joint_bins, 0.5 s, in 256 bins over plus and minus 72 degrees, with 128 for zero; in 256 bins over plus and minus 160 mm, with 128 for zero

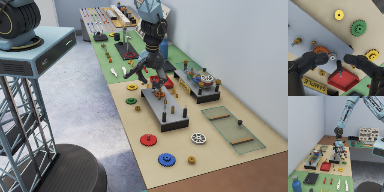R joints 6 41 28 125 -41 25 -98, 535 170 102, -5 3 -100, -89 44 6, 31, tips 0 -28 158, 30 121 160, 0 26 160, -30 124 157. Torso joints 558. Base. Camera 669 -787 666, -14 83 -54, 99 17 0

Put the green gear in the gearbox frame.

106 130 106 145 102 102 167 60 128 128 128 128 128 128 128 128 128 128 128 128 128 128 128 128
